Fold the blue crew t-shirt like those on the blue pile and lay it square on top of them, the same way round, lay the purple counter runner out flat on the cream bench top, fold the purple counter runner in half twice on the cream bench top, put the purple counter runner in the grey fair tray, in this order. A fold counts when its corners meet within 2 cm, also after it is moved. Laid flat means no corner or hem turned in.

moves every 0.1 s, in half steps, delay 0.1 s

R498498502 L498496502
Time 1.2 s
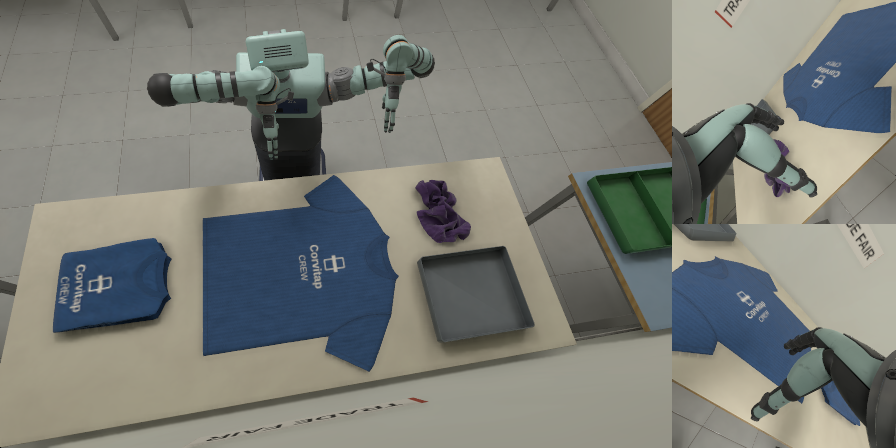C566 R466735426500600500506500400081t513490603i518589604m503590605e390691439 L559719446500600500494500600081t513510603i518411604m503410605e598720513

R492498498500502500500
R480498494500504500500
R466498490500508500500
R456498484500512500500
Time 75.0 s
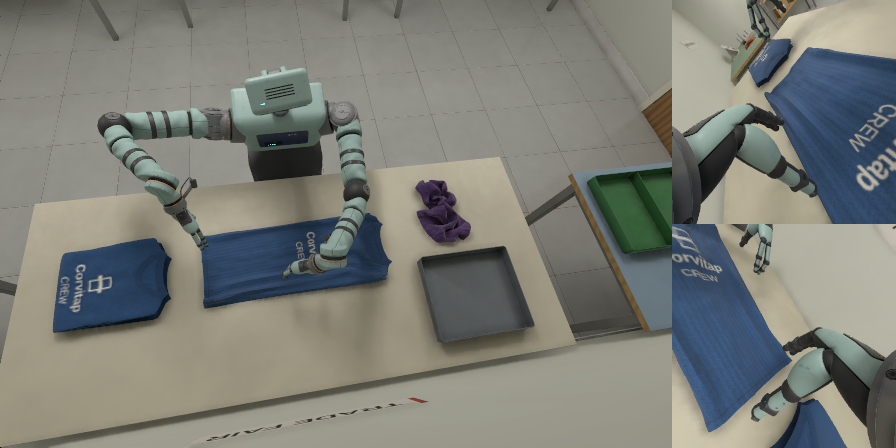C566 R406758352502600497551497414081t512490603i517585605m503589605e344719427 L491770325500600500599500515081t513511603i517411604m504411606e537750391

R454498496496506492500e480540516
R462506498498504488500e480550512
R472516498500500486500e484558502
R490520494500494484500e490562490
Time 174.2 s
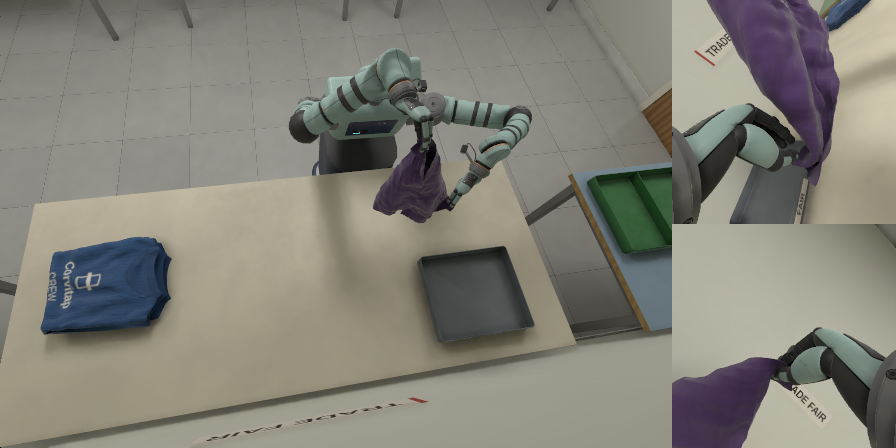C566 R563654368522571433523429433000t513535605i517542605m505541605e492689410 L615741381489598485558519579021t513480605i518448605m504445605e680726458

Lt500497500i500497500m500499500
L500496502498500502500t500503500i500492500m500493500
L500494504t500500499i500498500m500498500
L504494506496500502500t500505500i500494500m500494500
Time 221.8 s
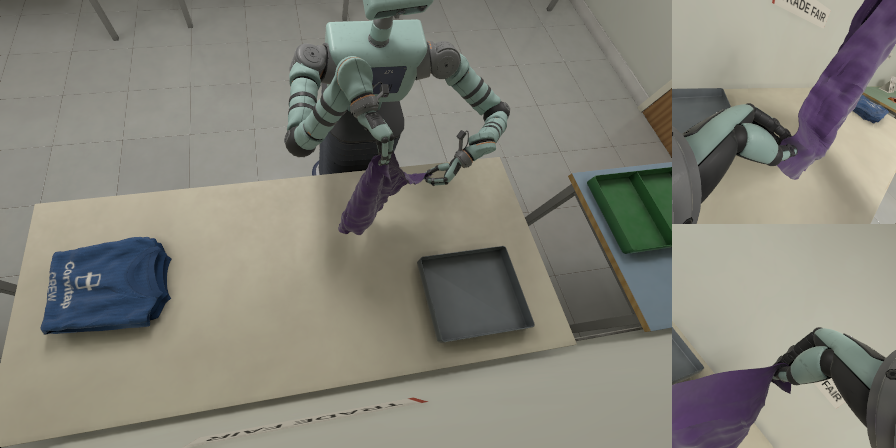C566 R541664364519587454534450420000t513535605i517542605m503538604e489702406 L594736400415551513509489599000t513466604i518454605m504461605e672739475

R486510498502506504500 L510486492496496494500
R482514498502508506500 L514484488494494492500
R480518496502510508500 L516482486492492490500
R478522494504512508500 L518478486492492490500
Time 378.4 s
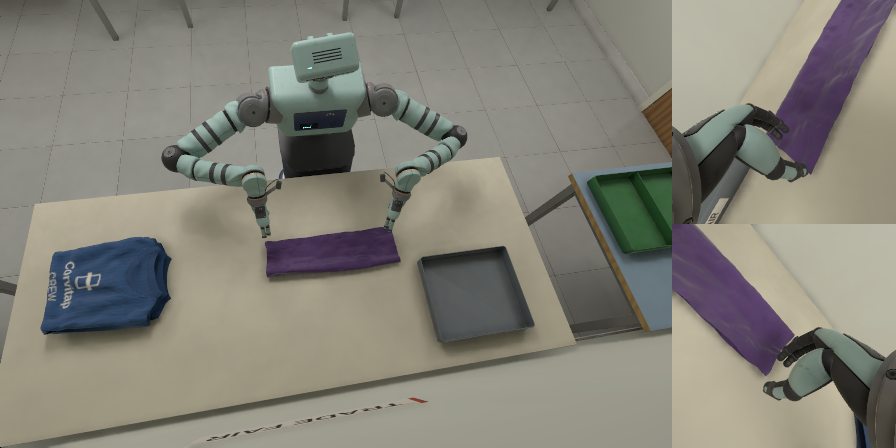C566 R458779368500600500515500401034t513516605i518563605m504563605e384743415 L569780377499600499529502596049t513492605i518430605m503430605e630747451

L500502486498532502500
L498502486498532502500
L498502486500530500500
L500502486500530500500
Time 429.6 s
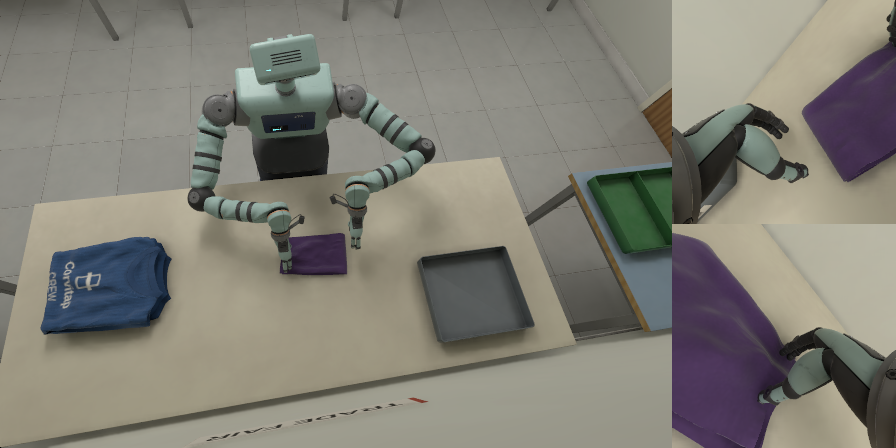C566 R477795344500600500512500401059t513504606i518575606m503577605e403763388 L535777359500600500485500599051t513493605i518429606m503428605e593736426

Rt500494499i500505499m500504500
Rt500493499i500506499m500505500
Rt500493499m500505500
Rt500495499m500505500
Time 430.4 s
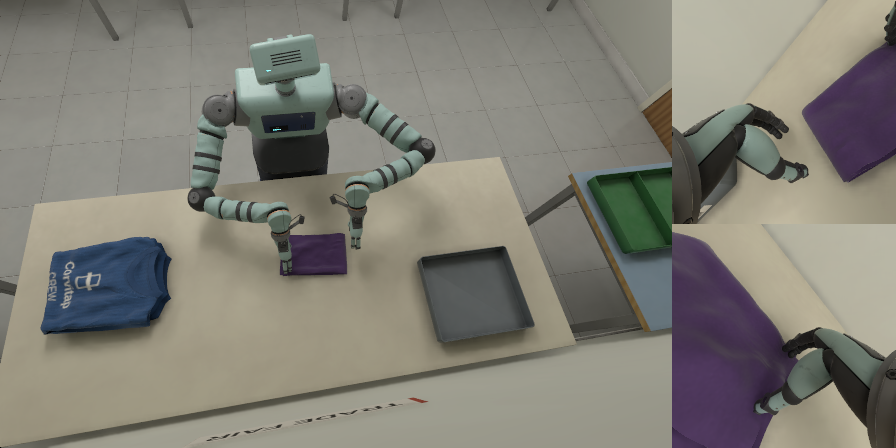C566 R477796344500600500512500401076t512494604i518583605m503582605e403763388 L535777359500600500485500599051t513493605i518429606m503428605e593736426

Ri500501500m500504501
Rt501499500
Rt501499500i500501500m500504500
Rm500504500
R498500500t500499500i500501500m500505500
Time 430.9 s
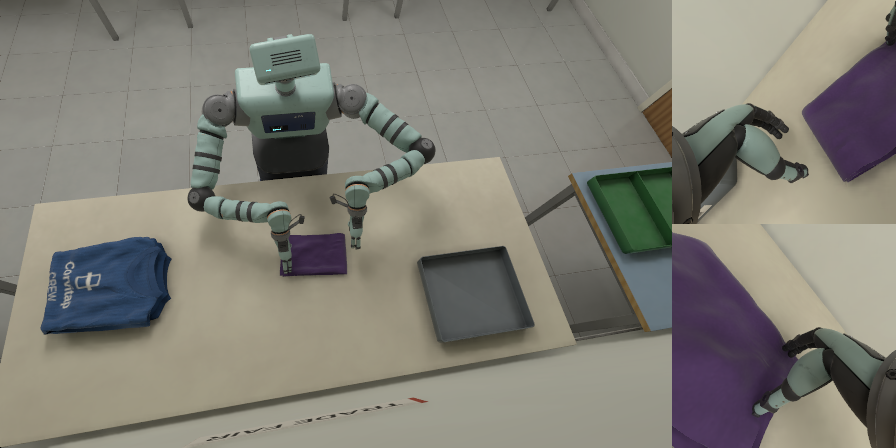C566 R477795344500600499512499401079t513493604i518585606m503585606e403763388 L535777359500600500485500599051t513493605i518429606m503428605e593736426

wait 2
Rm500504499
hold
Rm500503499
Rm500502500
Rm500501500
Rm501500500
Rt500501500
Rm500499500
hold
Rm500498500
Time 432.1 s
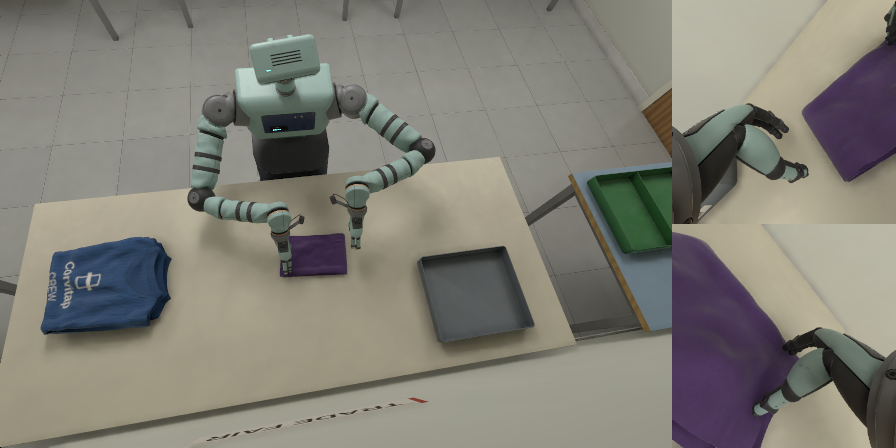C566 R477795344500600500512500401081t513493604i518585605m504587605e403763388 L535777359500600500485500599051t513493605i518429606m503428605e593736426

Rm500498501
hold
Rm500498501
Rt500502500m500497501
hold
hold
R500500502m500497500
Rt500502500m500496500
Rt500503500
Rt501504500
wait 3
Rt500501501
hold
Rm499497501
hold
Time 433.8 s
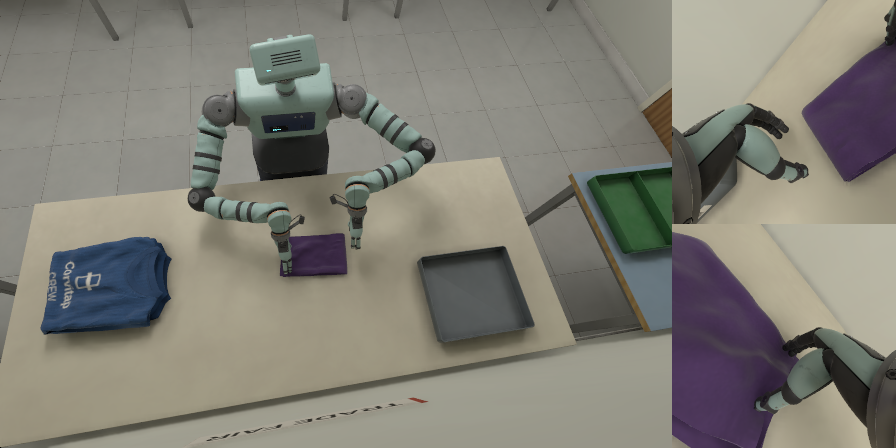C566 R477795344500600500512500401075t513497605i518585605m503586606e403763388 L535777359500600500485500599051t513493605i518429606m503428605e593735426

hold
hold
hold
hold
Rm500498501
hold
R498500502m501498500
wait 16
Rm500499501
hold
hold
hold
Rm499498500
hold
hold
hold
Rm500499500
hold
hold
hold
hold
hold
hold
hold
Rm501499500
Rt500500499
hold
R498496502
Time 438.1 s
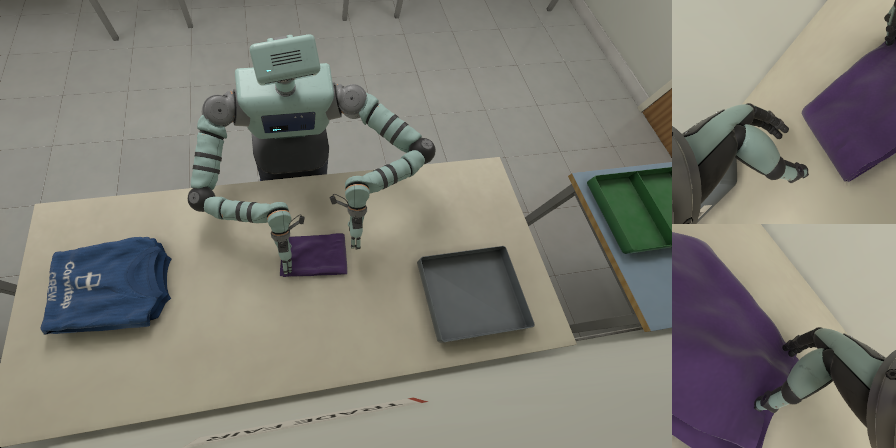C566 R477795344500600500512500401076t513497604i518585605m504586605e403763388 L535777359500600500485500599051t513493605i518429606m503428605e593736426

R500490502
R500484502t500500501
R498478502500498500500t500497501
R498472502t500497501m499500500
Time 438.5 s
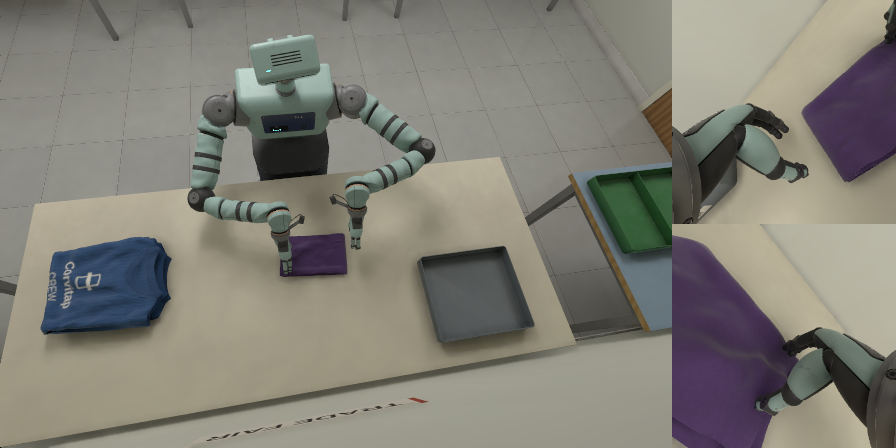C566 R477794344500600500512500401076t513497604i518585605m504585605e403762388 L535777359500600500485500599051t513493605i518429606m503428605e593735426

R500468504t500497500
R500470508500498500500
R502470510t500501500i500498500m500498500
R502472514t500505501i500497501
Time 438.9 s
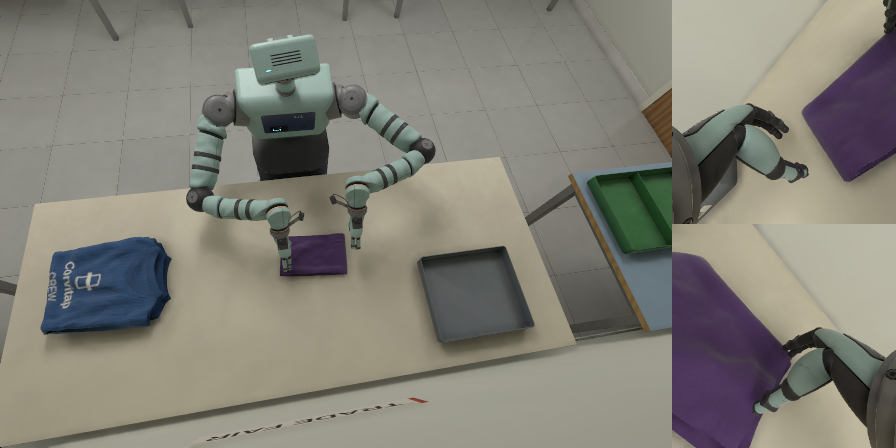C566 R477788345500600500513500401079t513494604i518585605m503585605e403759386 L535777359500600500485500599051t513493605i518429606m503428605e593735426

R504474518t500502500i500499500m500498500
R506474522500498500500t500502500i500499500
R506476524t500508501i500495500m500497500
R506478524t500502499i500498499m500497500
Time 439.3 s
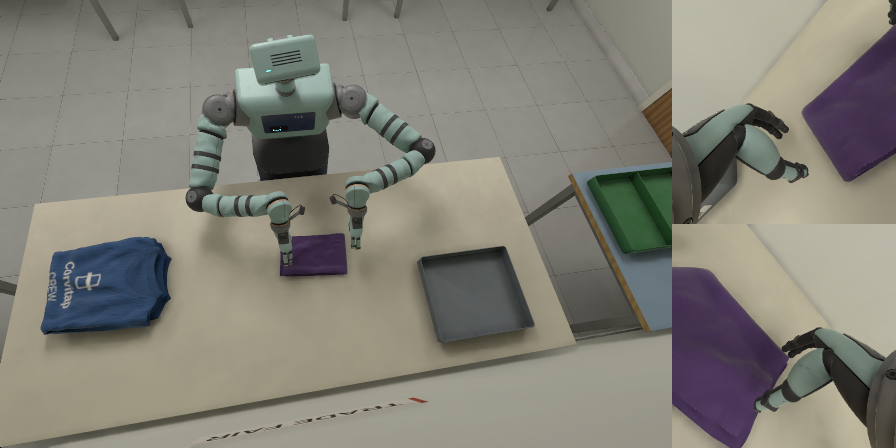C566 R479782349500600500514500401073t513497605i518582606m503583605e404757385 L535777359500600500485500599051t513493605i518429606m503428605e593735426

R506478524t500502500i499500500m500498500
R504480522500498500500t500508500i500496500m500496500
R502484518t499500500i500499500m500499500
R502488514t500505500i500496500m500498500
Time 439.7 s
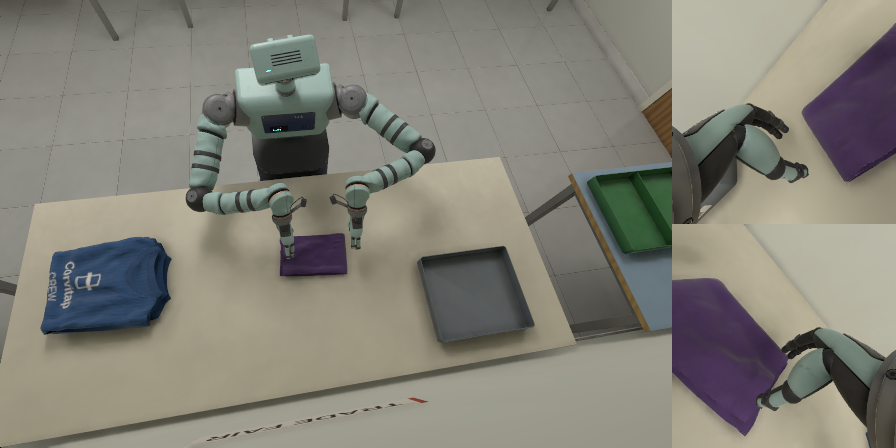C566 R480779353500600500515500401065t513502605i517580606m503580605e404755384 L535777359500600500485500599051t513493605i518429606m503428605e593735426

R502492510t500497499i500500499
R500494506t500502500i500498500m500498500
Rt500497500i500501500m500500501
Rm500500501
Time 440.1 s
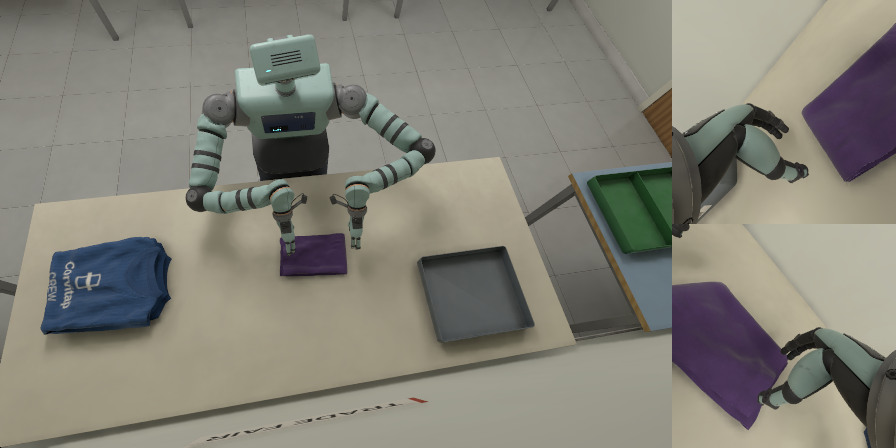C566 R480777355500600500515500401063t513502605i518577606m503578606e405754384 L535777359500600500485500599051t513493605i518429606m503428605e593735426

Rm500501500
Rm500500499
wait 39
R500498502 L496496496502504500500t500501500i500499500m500499500
R498502500t500498500i500501500 L492496488506510498500t500503500i500497500m500497500
R498506496t500503500i500498500m500498500 L486494480510516498500
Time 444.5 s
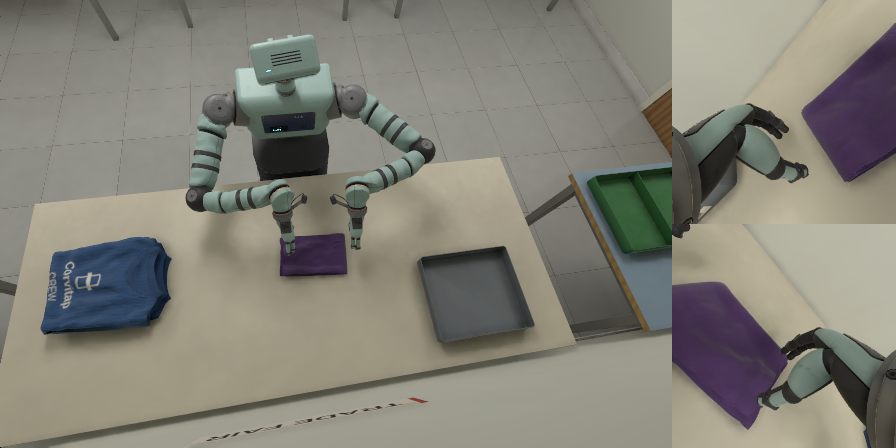C566 R480778355500600500515500401063t513502605i518578606m503578605e405754384 L535777359499600501486499599052t513493605i518429606m503428605e593736426

R498508494t500500499i500499500m500500501 L484492472514522500500t500503500i500497500m500497500
R496508494t500504500i500497500m500498500 L482492468516524500500t500503500i500497500m500497500
R496510494t500499500i500500499m500500501 L480492466516526498500t500503500i500497500m500497500
R496510492i500501500m500500499 L480490466514526498500t500504500i500497500m500497500
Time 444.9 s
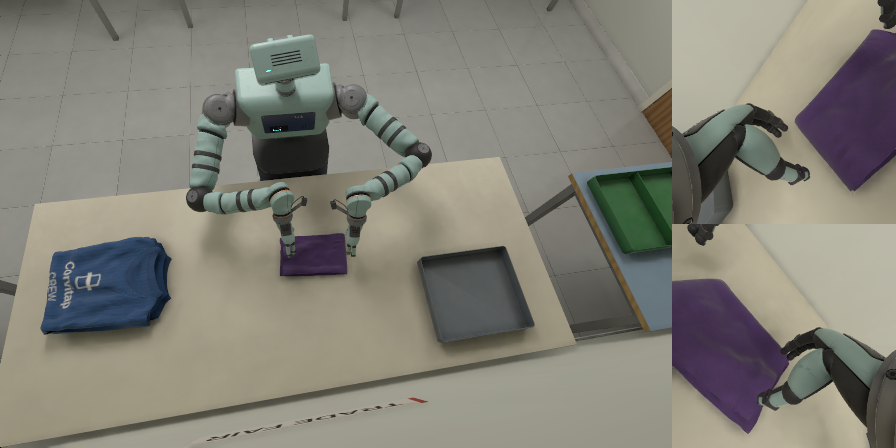C566 R480780353500600500515500401060t513503605i517576606m503577605e404756385 L532776352502599513503487599060t512497605i518424606m503424605e586735419

R498510494m500501500 L480492466514524498500t500504500i500497500m500497500
R498510494 L480494466516524498500t500504500i500497500m500497500
R498512494m500499500 L476498468514524500500
R496512494i500499500m500499500 L468508472508516500500
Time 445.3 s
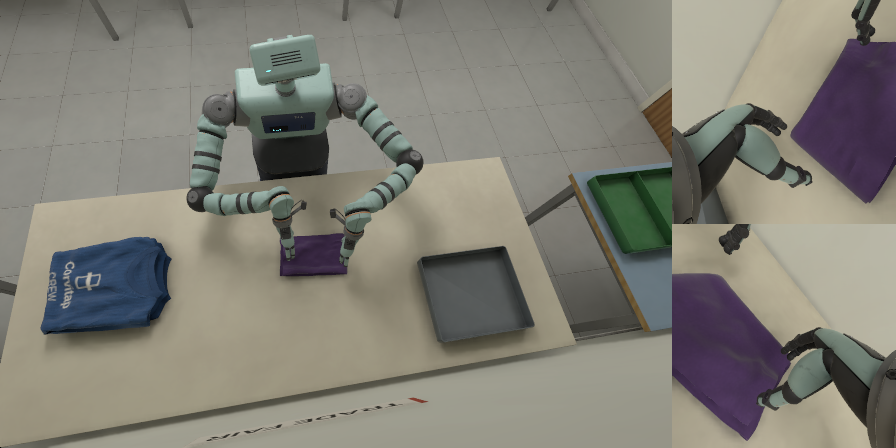C566 R480783351500600500515500401063t513502605i518577606m503577605e404758386 L527776344506597524522475594068t512501605i518421606m503421605e577735411

R498510496 L462516476
R498510496 L458524480500502498500
R498510498 L460530484
R498512500 L472538490
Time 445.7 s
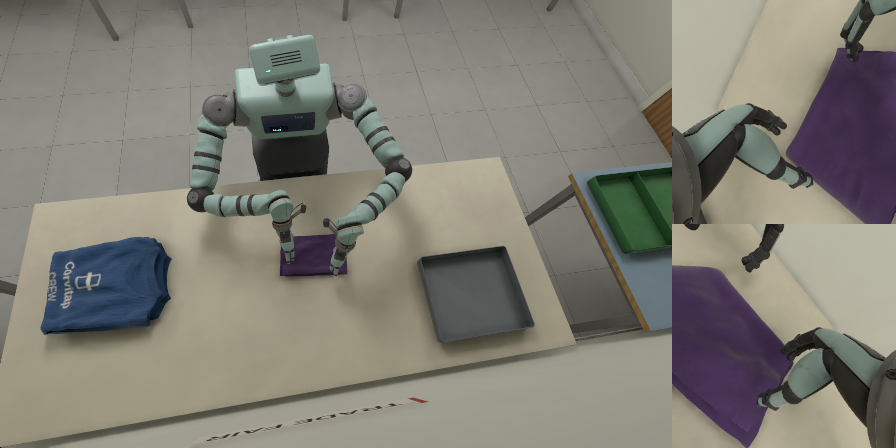C566 R479786349500600500515500401062t513502605i518577605m503576605e404759386 L519781339508596527527472592069t512502605i518420606m503420605e568738405

R500512500 L486542496
R500512500 L494534500
R500510502 L498524502
R500506502 L500512504
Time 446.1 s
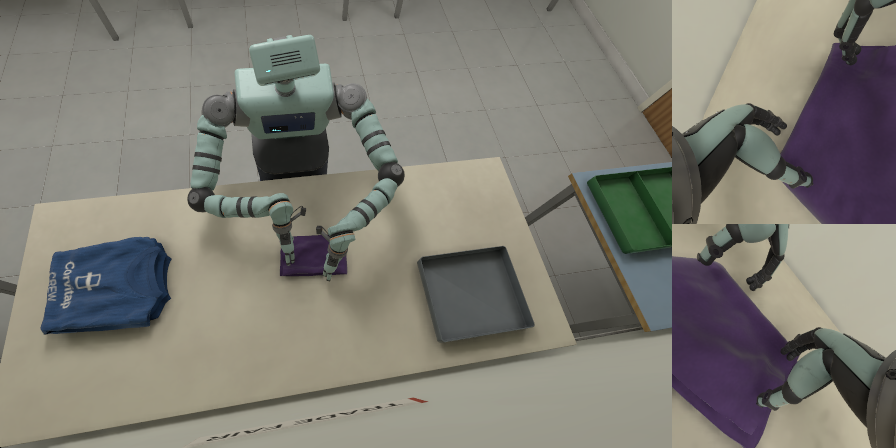C566 R479790349500600500515500401062t513502605i518577605m503576605e403761387 L516789337508596527527472592069t512502605i518420606m503420605e565743405

R500504504 L500502508
L500498510
R500498502 L498498512
L498500512
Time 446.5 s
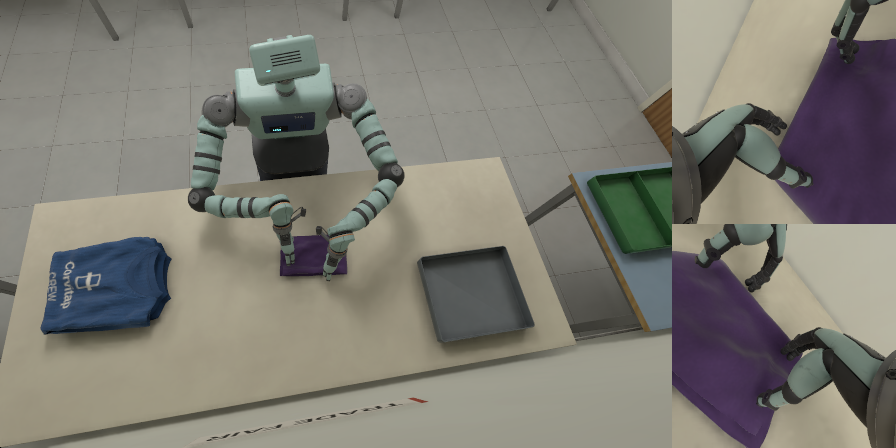C566 R479791349500600500515500401062t513502605i518577605m503576605e403762387 L516791338508596527527472592069t512502605i518420606m503420605e566743406

L498500512
L498500510
L500502508
L500504506
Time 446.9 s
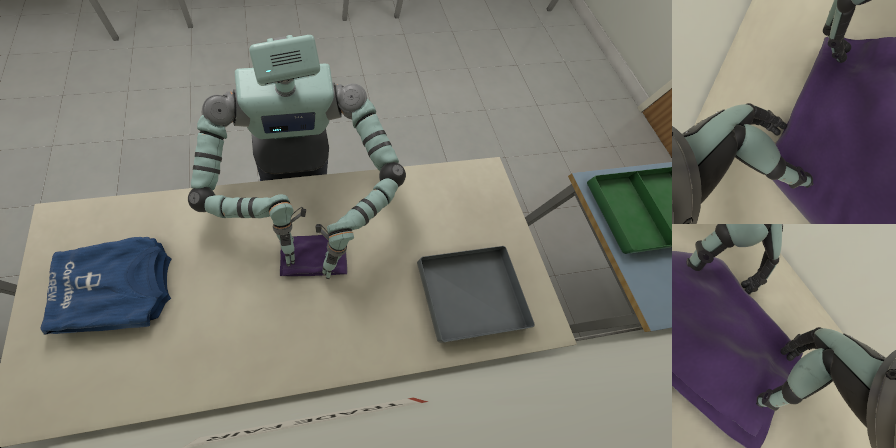C566 R479791349500600500515500401062t513502605i518577605m503576605e403762387 L516791340508596526527472592069t512502605i518420606m503420605e567744406

L498506504
L498506502
L500502502
L500500502
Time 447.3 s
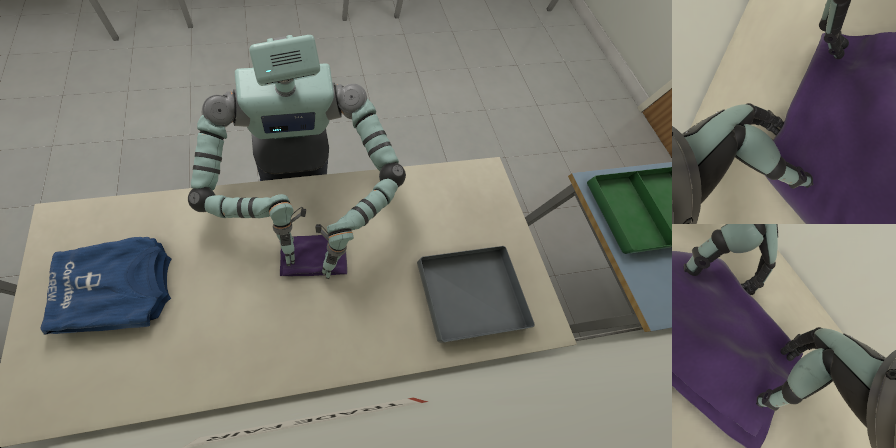C566 R479791349500600500515500401062t513502605i518577605m503576605e403762387 L516793340508596527527472592069t512502605i518420606m503420605e567745407

hold
hold
R500500502 Li500499500
R500504502 Lm501499500
R498508502 Li500499499
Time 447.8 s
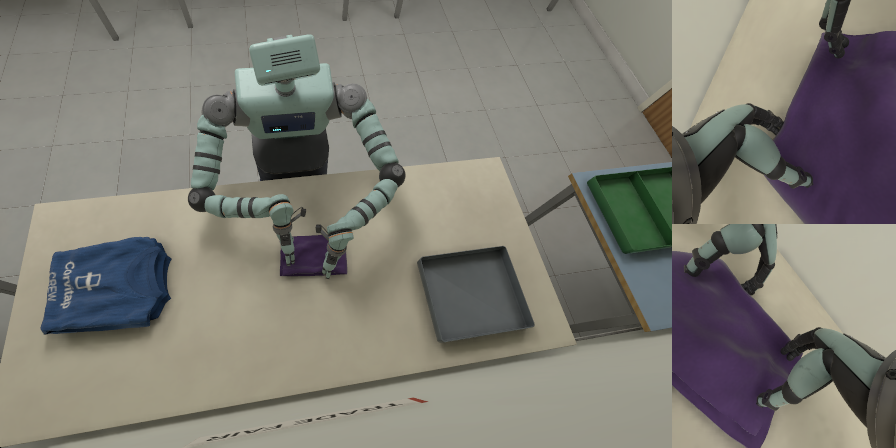C566 R479791349500600500515500401062t513502605i518577605m503576605e403762387 L516793340508596526527472592069t512502605i518420606m503420605e567745407

R498508502
R500508502
R500508502 Lm500498500
R500506502
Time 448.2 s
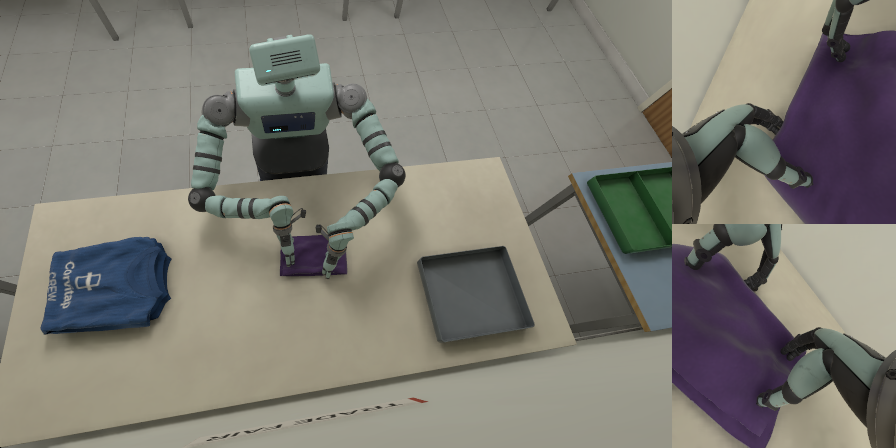C566 R479794349500600500515500401062t513502605i518577605m503576605e403763388 L516793340508596526527472592070t512502605i518420605m504420605e567745407

R500504502i500501500m500501500
R498502502 Li500500501
R496500504t500499500m500502500
R494498504
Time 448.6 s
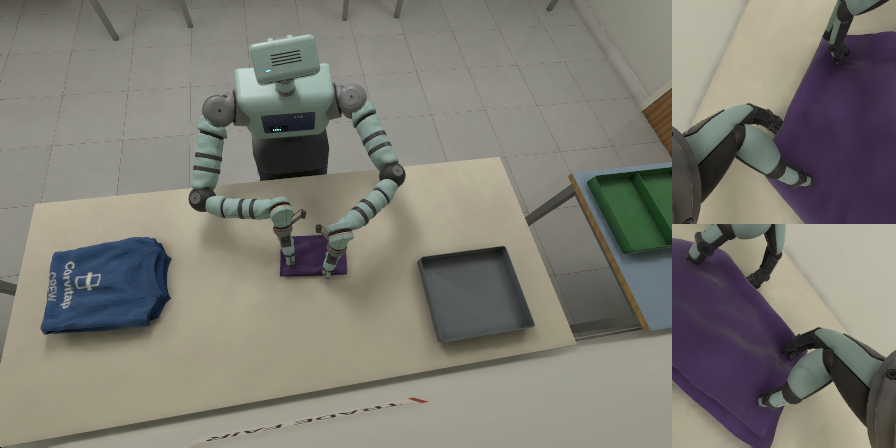C566 R479795349500600500515500401063t513502605i518577605m503577605e403764389 L516793340508596526527472592070t512502605i518419605m504420605e567745407

R494498504t500498500i500501500m500502501
R494500504 L498500502
R494500504t499497499i500502500m500502500
R494500504t499497499i500501500 Li500500499
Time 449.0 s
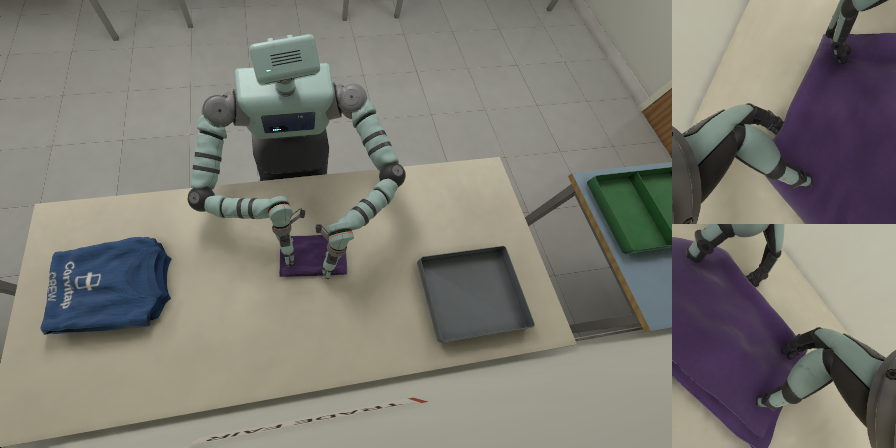C566 R478795350500600500515500401065t513501605i518578606m504579606e402764389 L516793340508596526527473592070t512502605i518420606m504419605e567745407

R494500504t499496500i500501500m499502500 Lm499499500
R492498502t499497500
R492498502t499497500i500501500
R494500504t499497499i500501500 Lm500498500
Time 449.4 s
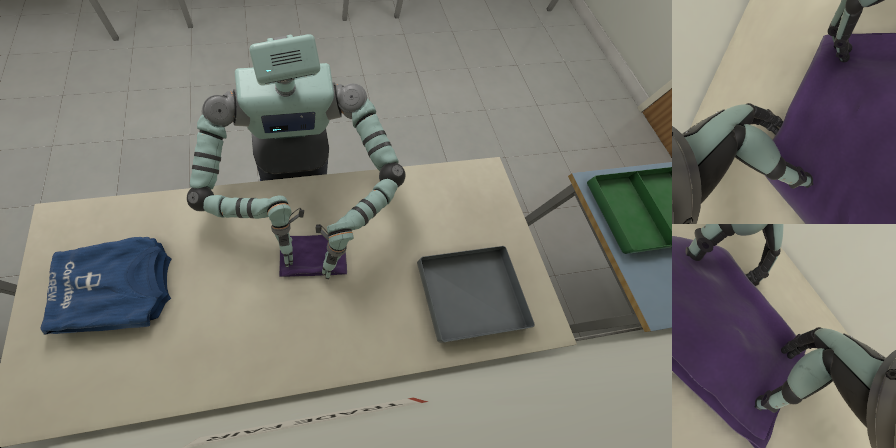C566 R477795350500600500515500401069t513498605i518579606m504581605e401764389 L515793340508596526527473592070t512502605i518420605m503420605e567745407

R494500504
hold
hold
Rt499500500
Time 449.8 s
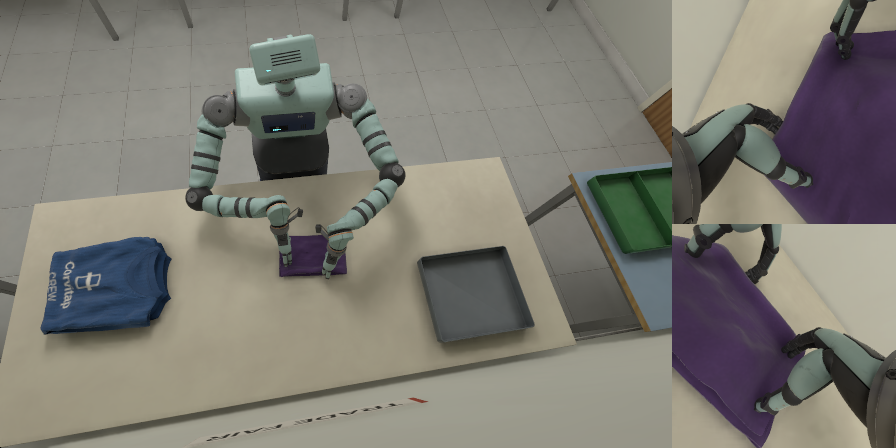C566 R476795350500600500515499401072t512496604i518580606m504582605e400764389 L516793340508596526527473592070t512502605i518420605m503419605e567745407

Li500500501
Rm499499500 Lm500498501
Rt500501501
hold
R498498502t500502501
R498496502m500499500 L502498498
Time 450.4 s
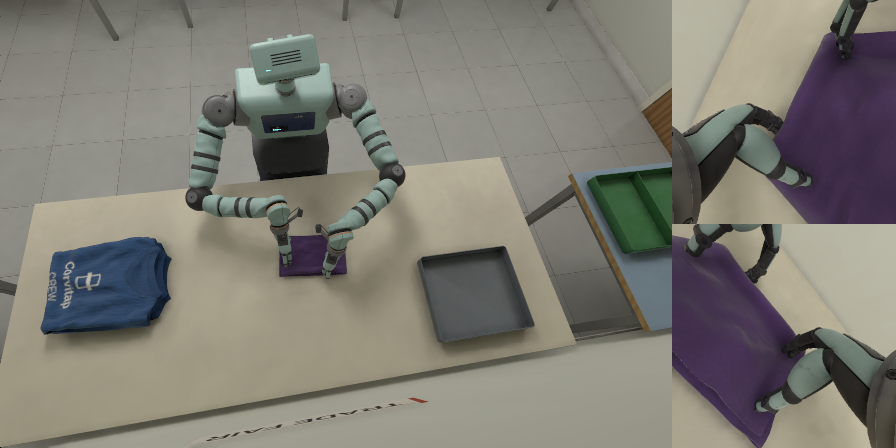C566 R476795350500600500515500401072t513497605i518580606m503582605e400764389 L515793340508596526527473592070t512502605i518420606m503419606e567745407

R500492502t500506501i500497501m500498500 L502496494i500500499
R500488500t500512501i500492501m500495500 L502492492
R500482502t500517501i500489501m500494500 L502486492
R500478504 L502478494498498502500m500500499
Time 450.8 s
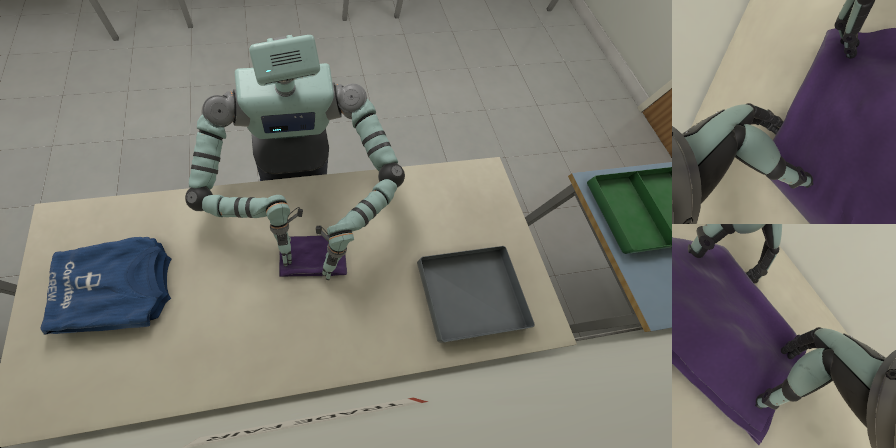C566 R476794350500600500515500401063t513503606i518577606m503579605e400764389 L516793339508596527527472592070t512502605i518420605m503418606e567745406

R500474504t500490498i500508499m500504500 L502472496496496502500t500499500m500501500
R500474502m500505500 L504468500494496502500t500497501i500502501m500500499
R500474502i500508499m500503500e502482490 L504464504494496502500t500493501i500506501m500501500
R502476504t500495499i500502499 L504464506494496500500t501500500i500502501
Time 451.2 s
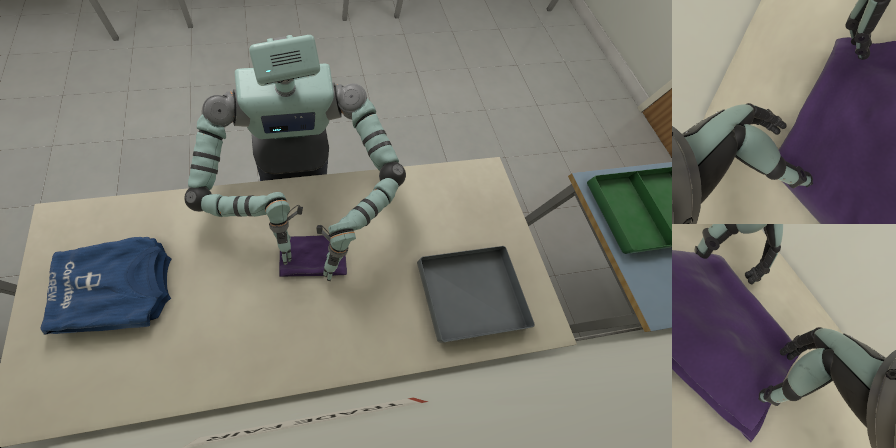C566 R476789350500600500515500401066t513501605i518579606m503580605e401760387 L517787338506597524525476594068t512500605i518421605m503418605e568742406

R502478508500498500500t500501500i500499500m500498500 L504466506494494500500t500496500i500504500m500502500
R502476510t500504500i500499500m500499500 L506476514492494502500t500504499i500498500m500501500
R504476512498498500500t500509501i500497501m500497500 L506486522492492502500t500497500i500503500m500503500
R506480512498498500500t500502500i500501500m500499500 L506492526492492502500t500502499i500497499m500501500
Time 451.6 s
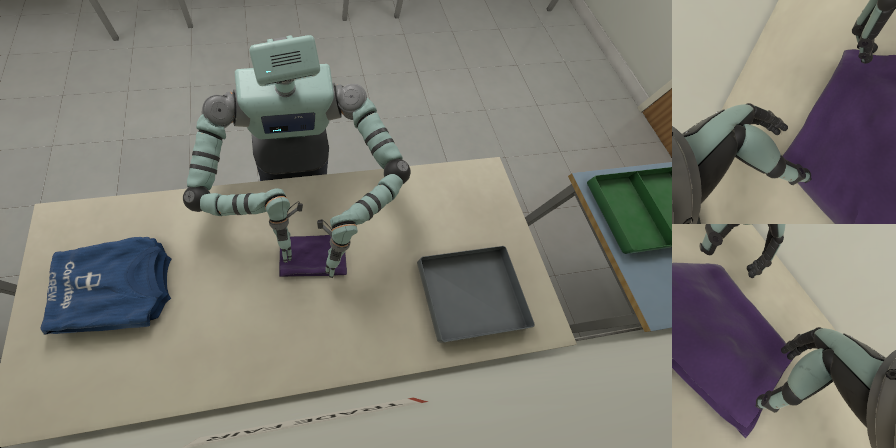C566 R477785351500600500516500401066t513501604i518579606m503579605e401758386 L518782339505598519522480596063t513498605i518424606m503420605e571740408

R506484510498498500500t500506500i500497500m500497500 L506496528492492502500t500498500i500501500m500501500
R504488508t500497500i500501499m500499500 L508496530492492500500t500502500i500497500
R502490506i500499499 L506496530492492500500t500501500i500499500m500501500
L506496530492492502500
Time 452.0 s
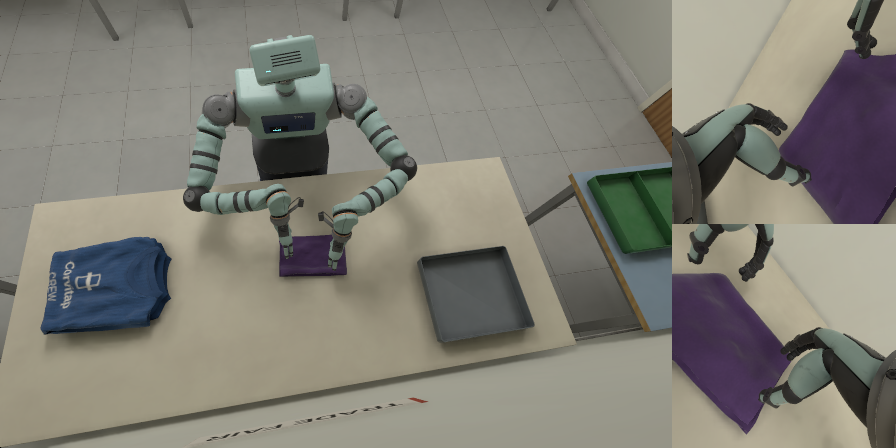C566 R478782353500600498517498402060t513505605i518578605m503576605e402756385 L519781345503599512515488598064t513499605i518423606m503421605e579740412

Ri500499500 L506496530492492502500m500501500
L506496528492492500500t500496500i500503500m500502500
L506498528492492500500t500499500i500501500m500501500
L506498528492492502500t500496500i500503500m500502500
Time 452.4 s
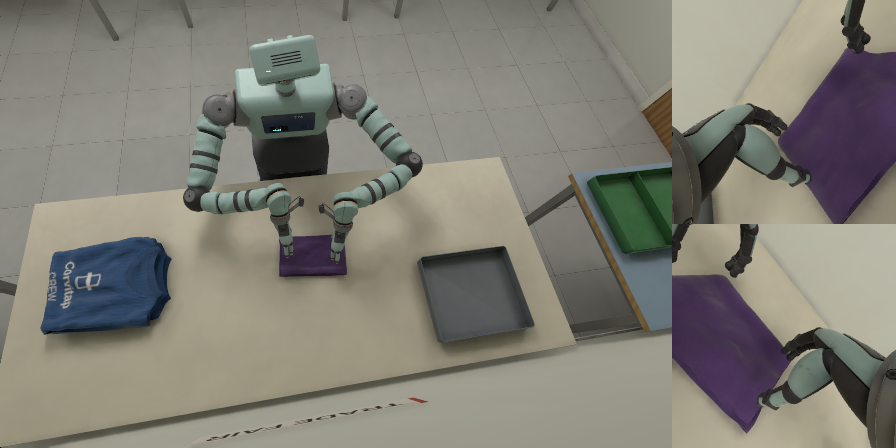C566 R478782353500600498517498402062t513502605i518577605m503576605e402756385 L521781351501600505509495599061t513497605i518424605m503423605e583740417

L504496524492494502500t500501500i499500500m500501500
L504496520494494500500i500499500m501500500
L502496518496496500500m500499500
L502496514496496500500
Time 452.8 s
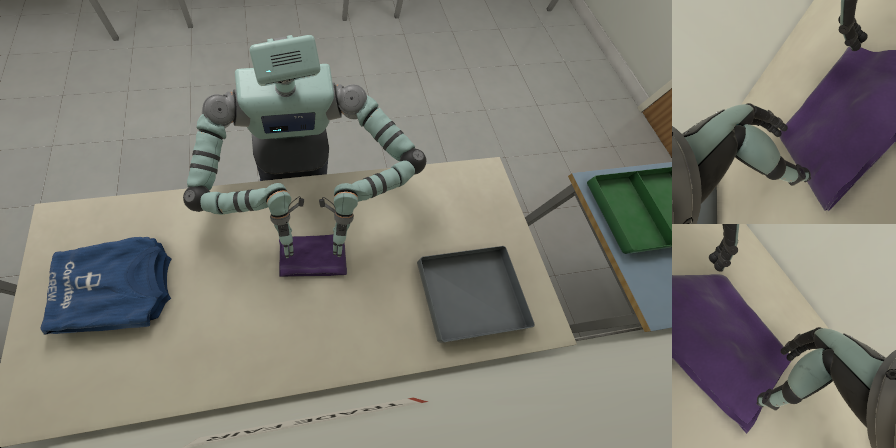C566 R478782353500600498517498402062t513502605i518577605m503576605e402756385 L522781356500600500504500600061t513497605i518424605m504424605e586740419

L502496510
L500498506
hold
hold
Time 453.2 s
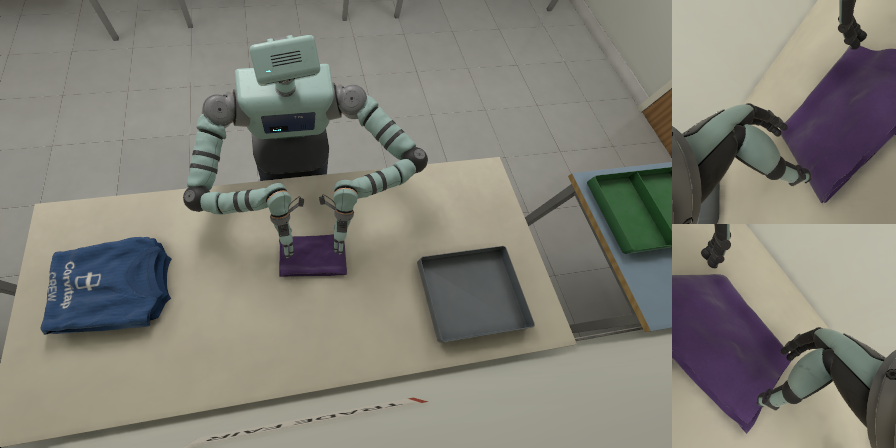C566 R478782353500600498517498402062t513502605i518577605m503576605e402756385 L522781357500600499502501600062t513498605i518423605m504423605e587740420

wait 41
R500502502 L498502502
R500508502 L498508502
R500514502 L498516500
R500516500 L496520500
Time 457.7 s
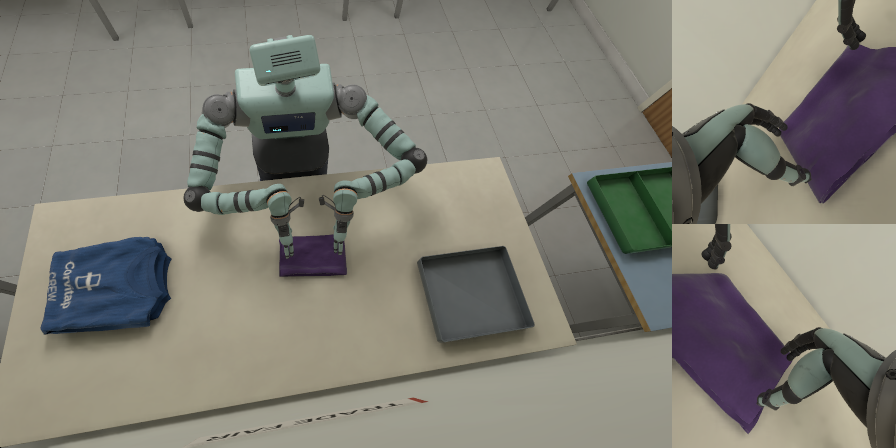C566 R478783353500600498517498402062t513502605i518577605m503576605e402758386 L522782357500600499502501600062t513498605i518423605m504423605e587742420

R500518500 L496520500
R500520500 L498520500
R500520502 L496522500
R500518502 L496520500
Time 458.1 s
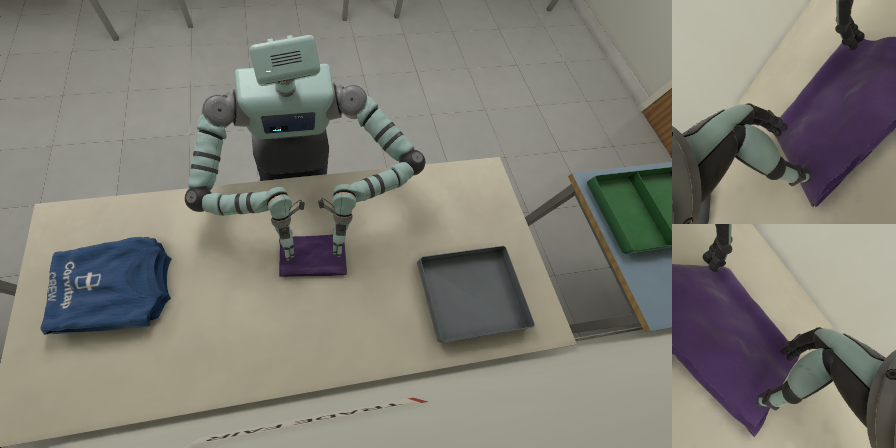C566 R479788353500600498517498402062t513502605i518577605m503576605e402761387 L521788356500600499502501600062t513498605i518423605m504423605e586745420

R500514502 L498516500
R500510500 L498512500
R500508502 L498508502
R500506502 L498506502
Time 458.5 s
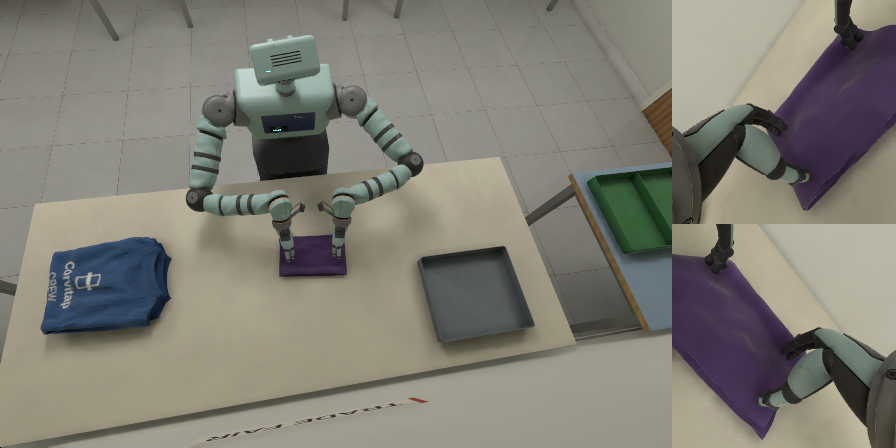C566 R479792353500600498517498402062t513502605i518577605m503576605e402762388 L521792356500600499502501600062t513498605i518423605m504423605e585748420

R500506502 L498506502
R500506502 L500506502
R498506502 L500508502
R498506502 L500508502
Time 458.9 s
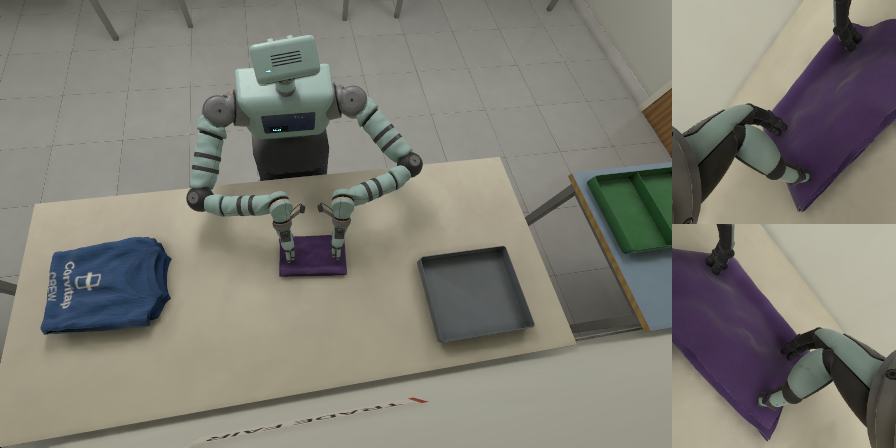C566 R479794353500600498517498402062t513502605i518577605m503576605e401763389 L521794356500600499503501600062t513498605i518423605m504423605e585749421

R498508502 L500506502t500496500i500503500m500502500
R500508502 L498506502t500492500i500506500m500503500
Lt500490500i500507500m500504500
Lt501492500m500504500
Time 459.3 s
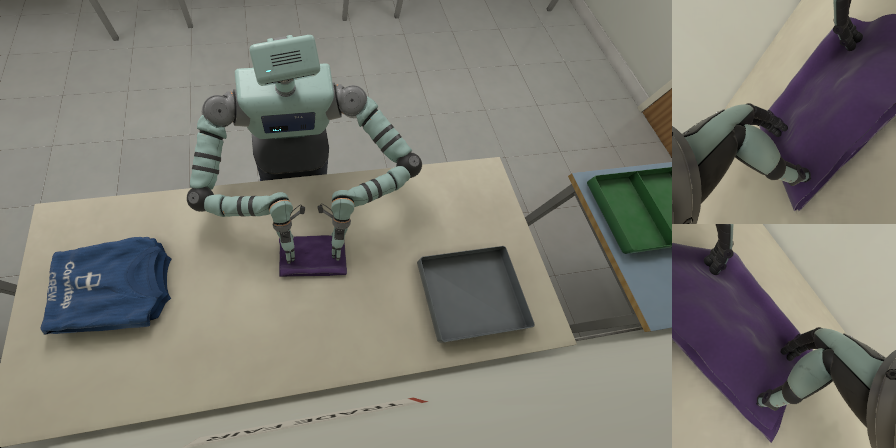C566 R479795353500600498517498402062t512502605i518577605m503576605e402764389 L521795356500600499503501600057t512496605i518428605m504425605e585750421

Lt501494500
Lt501496500m500503500
Rt501500499 L500502500t501497500
Rt500501500i500498500m500498500 Lm500502500
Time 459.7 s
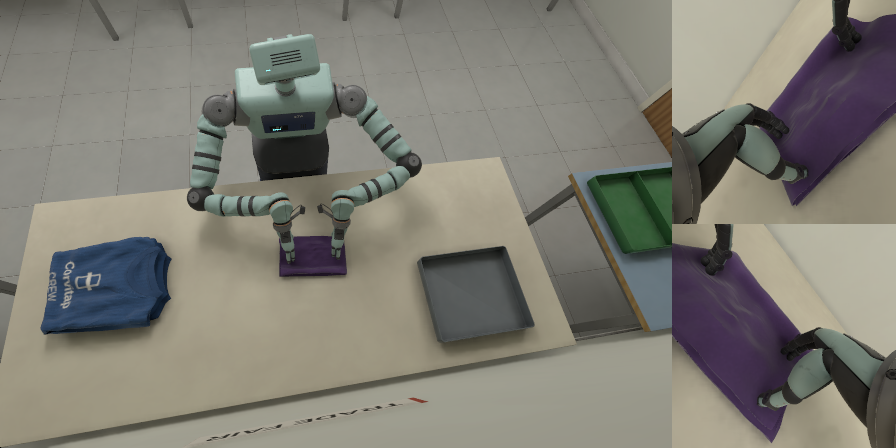C566 R479795353500600499517499402062t512502604i518577605m503576605e402764389 L521795356500600499503501600051t512493605i518431605m504429605e585750421

R498502500t501505500i500496500 L500502498t501498500i500499500m499500500
Rt501514500i500490500m500494499 Lt501499500i500498500m500499500
R500502498t501523499i500485500m500491500 L500502498t501500500i500497500m500498500
R500502496t501525498i500485499m500491499 L500502496t500497500i500499500m500501500
R500502496t501520497i500488498m500491499 L500502496t501494500i500504500m500502500
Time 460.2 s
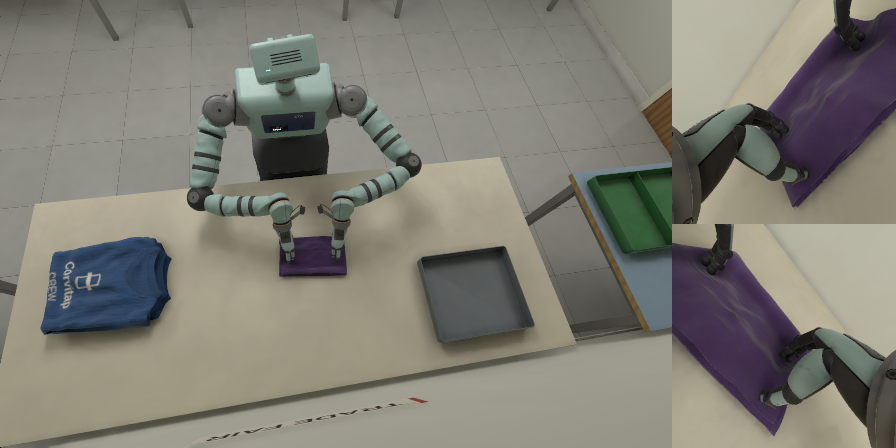C566 R479795352500600499517499402041t512513604i518564605m503569605e402764389 L521795356500600499503501600054t512495604i518429605m503428605e584750420

R500502496t501511497m500493499 L500502496t501486499i500509499m500505499
R500502496t500501500i499500500m500497500 L500502496t501478498i500513499m500507499
R500500498t500492502i500505501m500500501 L500502496t502476497i499514498m500508499
R500498498t499486502i500510501m500504501 Lt501480497i499512498m500508499
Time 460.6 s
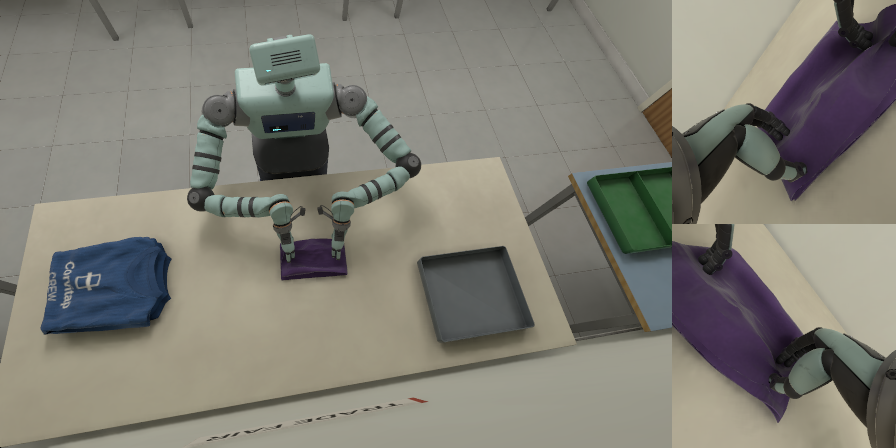C566 R479796351500600498517498402021t513526602i517557604m503562604e402764389 L521795355500600499502501600034t513483604i518439605m503434604e584750420

R500500498t499489502i501507501m500502501 L498500498t501489498i500507499m500506500
R500500498t499490501i501505501 L498500496t500499500i501500500m500502500
R498500498t500495501i500499501m500499501 Lt499508502i500494501m500499501
R498502498t500502500i500498500m500500501 L500498498t499512502i500491501m500497501
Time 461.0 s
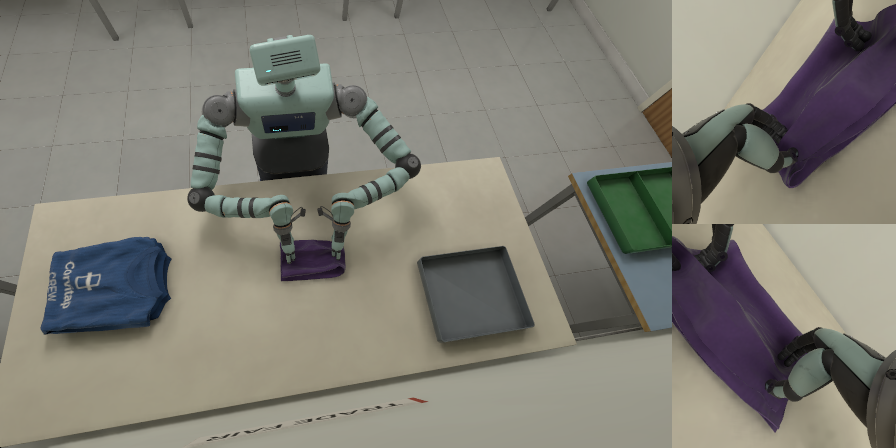C566 R479796350500600498517498402034t513518604i518565605m503564605e402764388 L521796354500600499503501600015t514471602i518446604m503441604e584750420

Rt500508499i500495499m500499500 L500498498t499510502i500495501m500499501
R500502498t501516497i500490498m500496499 L498500498t499509502i500498501m500500501
R500502496t502521494i499487497m500494498 L498500498t500503502i500501501m500502501
Rt502518495i499489498m500494499 L500500498t500498500i500501500m500501500
